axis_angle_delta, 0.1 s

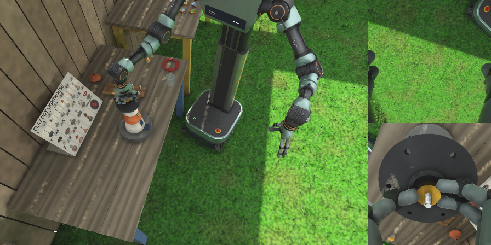R 662 -273 296, 1 0 -100, 83 -56 1, 20, tips 0 -21 129, 12 16 131, -12 16 131. L 467 511 338, 1 -1 -100, -83 -56 0, 126, tips 0 79 143, 12 -78 144, -12 -78 144. Base. Camera 1168 414 1444, -42 -26 -87, -54 84 0

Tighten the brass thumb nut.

right position: -0.1 0.1 0.0; rotation: 0.01 0.02 -1.00 27.5; gripper: 0.5; thumb: 0.0 1.6 -0.9; index: 0.0 -1.5 -0.8; middle: 0.0 -1.5 -0.8
left position: 0.0 0.0 0.0; thumb: 0.0 0.1 0.0; index: 0.0 0.0 0.1; middle: 0.0 0.0 0.1
base: 0.0 0.0 0.0
